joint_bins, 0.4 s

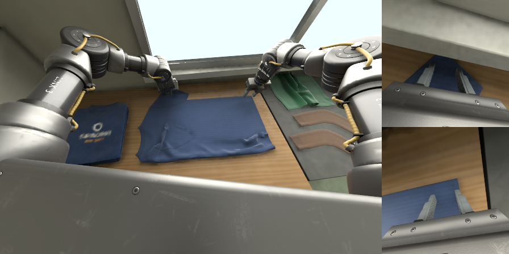R joints 92 19 -126 54 -53 18 -57, 696 -288 46, 15 3 -99, 18 -98 0, 47. L joints 90 15 -124 80 -49 -32 -13, 699 200 40, 61 15 -78, 23 -97 0, 50. Torso joints 733. Base. Head 6 60. Camera 116 7 612, 49 5 -87, 10 -99 0

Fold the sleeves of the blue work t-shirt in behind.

118 118 128 104 128 134 117 108 122 125 125 115 137 131 120 117 129 128 128 128 128 128
